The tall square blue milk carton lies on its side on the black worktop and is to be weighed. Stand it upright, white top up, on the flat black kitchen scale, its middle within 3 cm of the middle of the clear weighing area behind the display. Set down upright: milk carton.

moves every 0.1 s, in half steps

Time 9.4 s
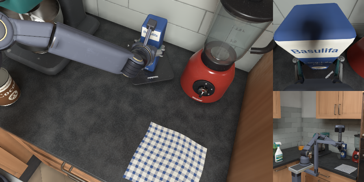C557 R521632385532548582593500464067e436572329

R500500500500500500529
hold
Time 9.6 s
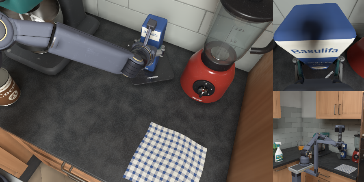C557 R521632385532548582593500464067e436572329

hold
hold
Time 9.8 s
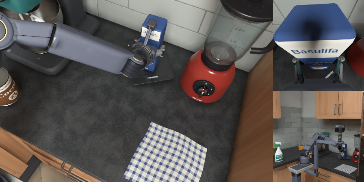C557 R521631385532548582593500464070e436572329

hold
hold
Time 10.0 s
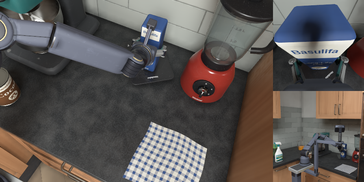C557 R521631385532548582593500464084e436572328

hold
hold
